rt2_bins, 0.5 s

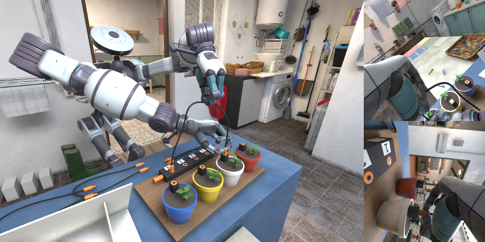R 1010 -232 126, 88 -18 -45, 28 94 16, 0, tips 22 45 131, 28 70 134, 9 56 78. L 951 -272 288, 14 -12 -98, -77 62 -19, 0, tips 24 -49 133, 28 -64 135, 9 -56 79. Base. Camera 1166 -745 455, -51 76 -39, 83 56 0

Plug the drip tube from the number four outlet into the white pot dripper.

0 128 129 138 128 128 128 254 128 128 128 128 128 128 128 128 128 128 128 128 128 128 128 255 128 128 128 128 128 128 128 128 128 128 128 128
